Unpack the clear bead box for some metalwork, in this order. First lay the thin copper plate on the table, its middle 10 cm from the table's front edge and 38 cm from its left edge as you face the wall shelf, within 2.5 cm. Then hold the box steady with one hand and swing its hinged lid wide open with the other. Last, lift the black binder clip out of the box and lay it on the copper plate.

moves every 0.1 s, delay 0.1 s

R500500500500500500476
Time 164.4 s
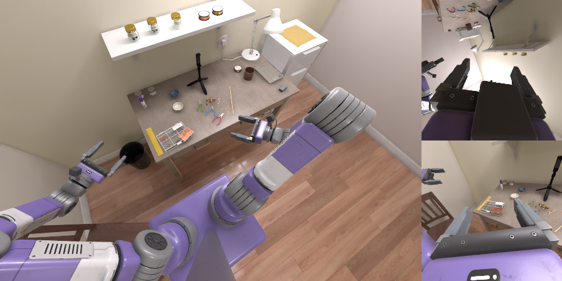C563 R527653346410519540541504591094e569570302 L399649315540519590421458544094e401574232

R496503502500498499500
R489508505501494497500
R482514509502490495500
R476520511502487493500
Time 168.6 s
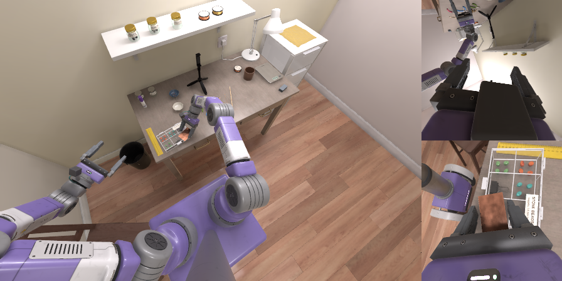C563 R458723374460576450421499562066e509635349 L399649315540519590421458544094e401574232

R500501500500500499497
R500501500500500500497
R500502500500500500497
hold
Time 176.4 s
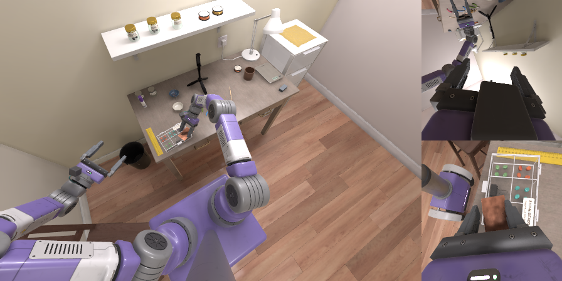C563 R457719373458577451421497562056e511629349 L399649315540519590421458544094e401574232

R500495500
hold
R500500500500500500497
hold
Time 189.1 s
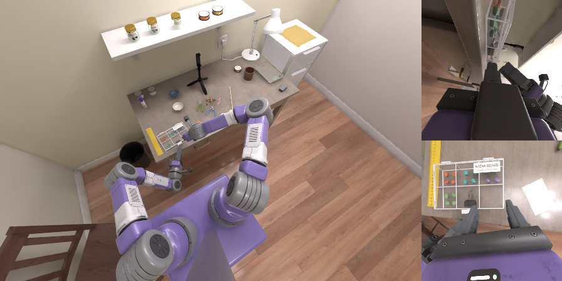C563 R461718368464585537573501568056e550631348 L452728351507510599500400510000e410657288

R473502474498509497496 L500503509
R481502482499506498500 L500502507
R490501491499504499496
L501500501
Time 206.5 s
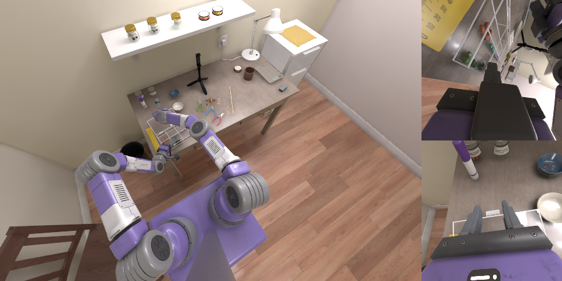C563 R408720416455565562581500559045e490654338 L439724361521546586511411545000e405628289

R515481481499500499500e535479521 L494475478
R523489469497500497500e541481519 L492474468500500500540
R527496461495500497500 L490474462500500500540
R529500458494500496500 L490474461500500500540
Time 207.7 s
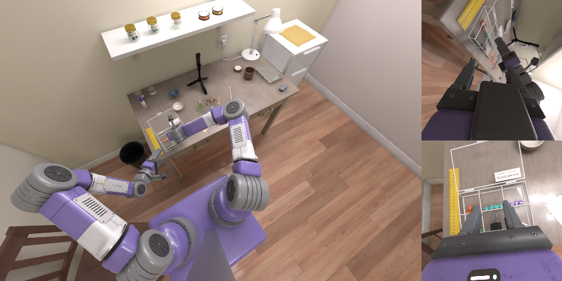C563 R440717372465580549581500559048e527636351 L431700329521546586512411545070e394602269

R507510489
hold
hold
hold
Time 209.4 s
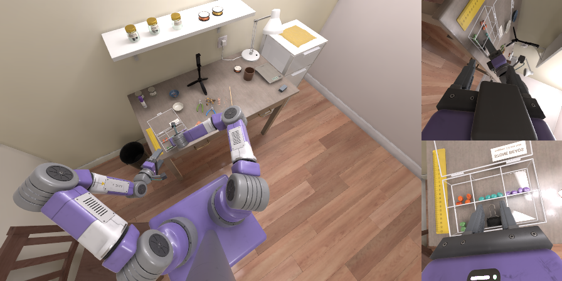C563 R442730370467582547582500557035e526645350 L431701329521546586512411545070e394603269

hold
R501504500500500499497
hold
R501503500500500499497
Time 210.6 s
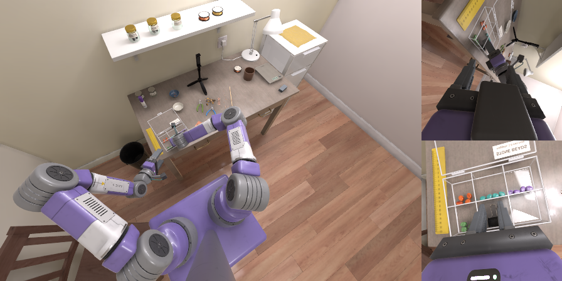C563 R441730370467582547582500557026e526646350 L431701329521546586512411545070e394604269

R501501501
R501499501500500500497
hold
R501500502
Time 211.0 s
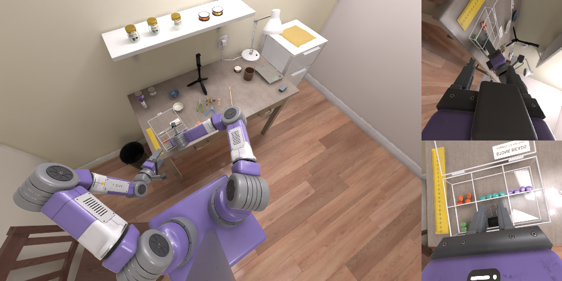C563 R442730370467582547582500557026e526646350 L431701329521546586512411545070e394603269

R501502502
R501503501
R501503500
R501503500
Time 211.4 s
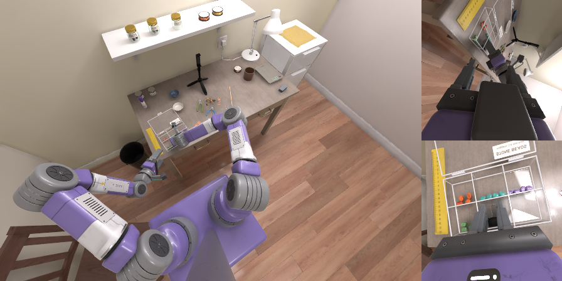C563 R442730370467582547582501557024e526646350 L431701329521546586512411545070e394603269

R501503500500500499497
hold
R501503500501500499497
hold
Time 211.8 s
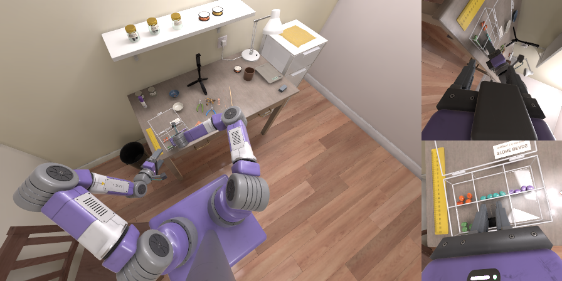C563 R442730370467582547582501557018e526646350 L431701329521546586512411545070e394603269

R501503500500500499497
hold
R501503501500500500497
hold
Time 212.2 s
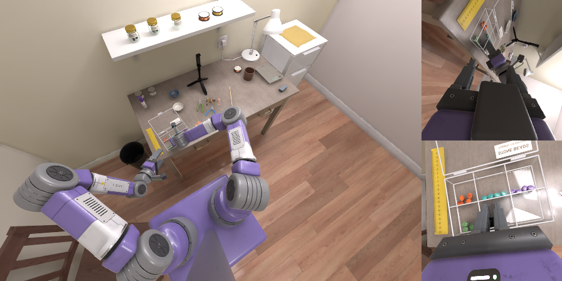C563 R441730370467582547582500557014e526646350 L431701329521546586512411545070e394604269

hold
hold
hold
hold
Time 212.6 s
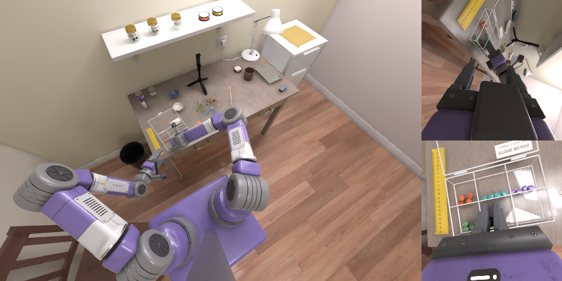C563 R441730370467582547582501557013e526646350 L431701329521546586512411545070e394603269

hold
R501496501
R501488501
R500482500
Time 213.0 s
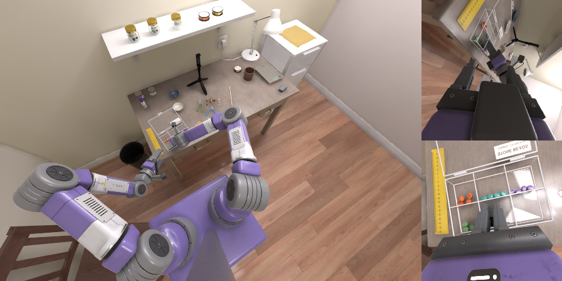C563 R442729370467582547582500557013e526645350 L431701329521546586512411545070e394603269

R500481499
R500482500
R500484500
R499491500
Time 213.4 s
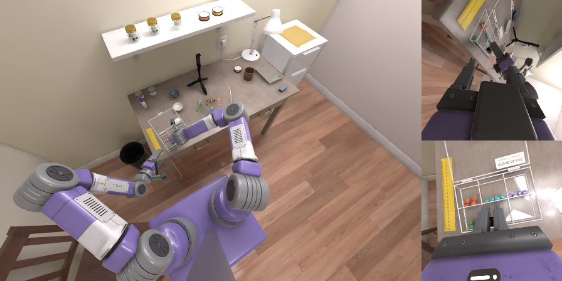C563 R442721370467582547582500557013e527640351 L431701329521546586512411545070e394603269

R499497500
R500500500
hold
R502500501
R509500506500497500500
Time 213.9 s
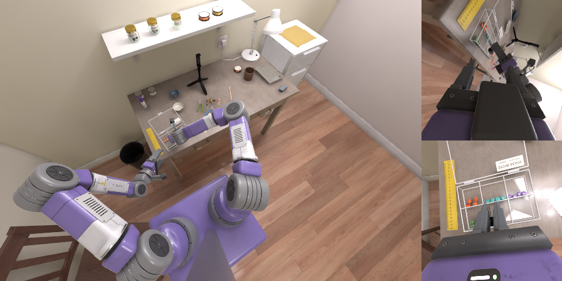C563 R442720370467582547582500557013e528638351 L431701329521546586512411545070e394603269

R517501513500494500500
R527501520500491500500e531491499
R534501525500488500500e537488497
R538501527500486500500
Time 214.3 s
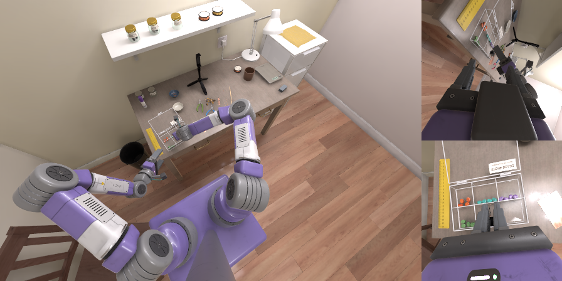C563 R449719376463582544577500564013e536634351 L431700329521546586512411545070e394603269

R539501529500486500500
R539503528500486500500
R537502526500487500500
R530503521500489500500
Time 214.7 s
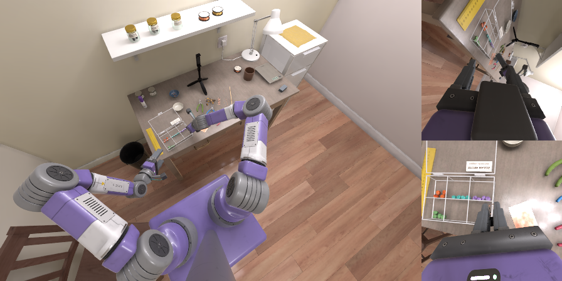C563 R466721388455582536562500578013e548626349 L431701329521546586512411545070e394604269

R522504516500492500500
R519506514500493500500
R514510511500495500500e469487501
R508517507e482506503
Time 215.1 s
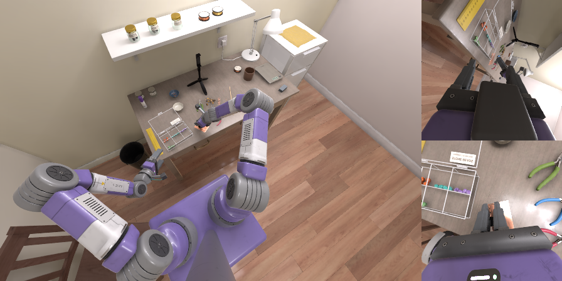C563 R477723396451582529551500586013e541616348 L431701329521546586512411545070e394603269

R504521502500499500500e497518504
R502516500e503516503
R500509500e503511502
Re502505501
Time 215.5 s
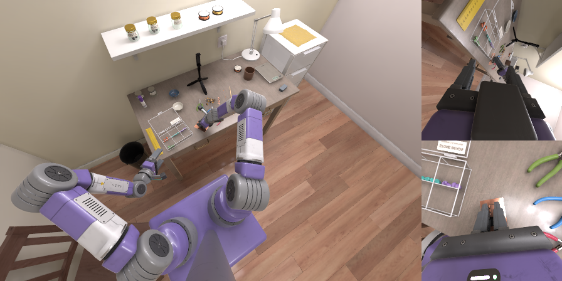C563 R479729397450582528548500588013e537619349 L431700329521546586512411545070e394602269

R500501500
L500500500
R500500500500500500524
hold
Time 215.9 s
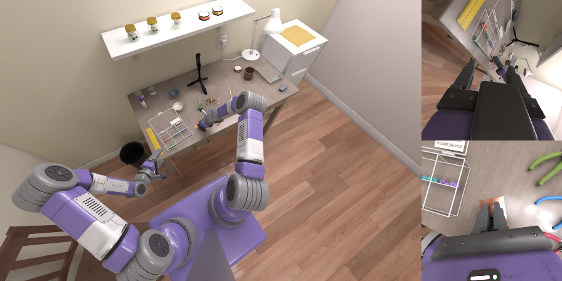C563 R479730397450582528548500588013e538621350 L431700329521546586512411545070e394603269

hold
hold
hold
hold
hold
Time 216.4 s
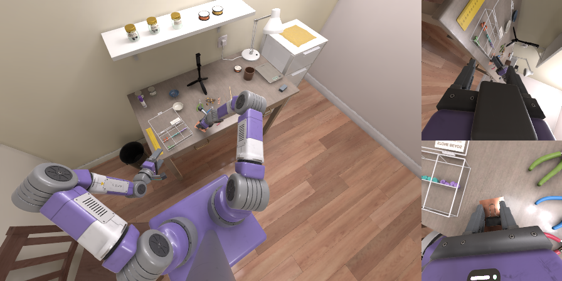C563 R479730397450582528548500588037e538621350 L431700329521546586512411545070e394603269

R501494500
R502485499500500500532
R506476496
R513469491
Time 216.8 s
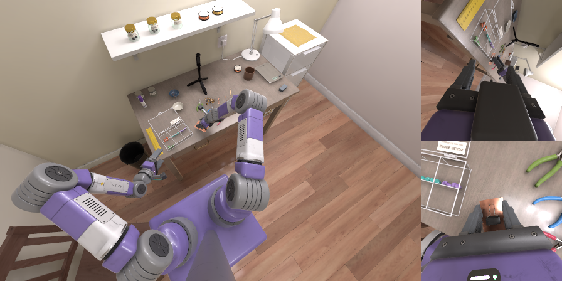C563 R480727397450582528548500588052e538617349 L431700329521546586512411545070e394603269

R520467488
R523469487
R521474488
R517481490
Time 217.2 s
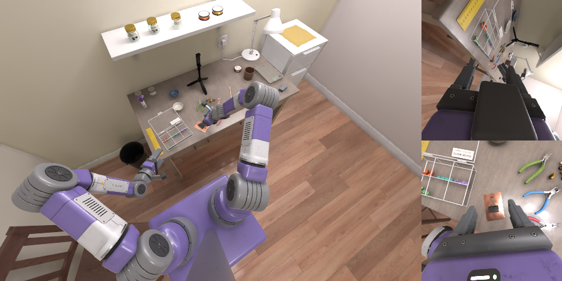C563 R487713393450582528548500587069e544603344 L431700329521546586512411545070e394603269

R510489494
R504496498
hold
hold
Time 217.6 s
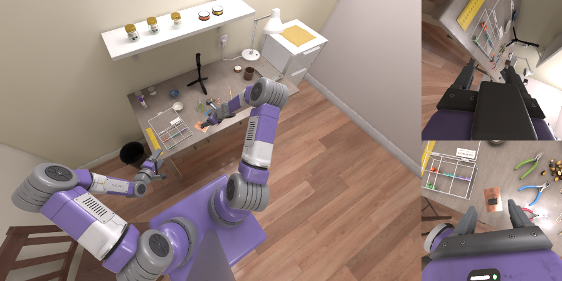C563 R492708390450582528548500587069e546597341 L431700329521546586512411545070e394603269

hold
hold
hold
hold
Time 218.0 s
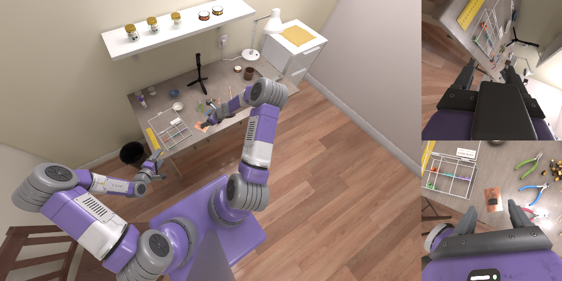C563 R492708390450582528548500588069e546597341 L431700329521546586512411545070e394603269

hold
hold
hold
hold
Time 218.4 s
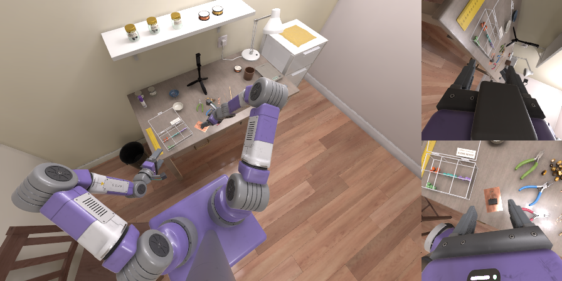C563 R492708390450582528548500588069e546597341 L431700329521546586512411545070e394603269

done
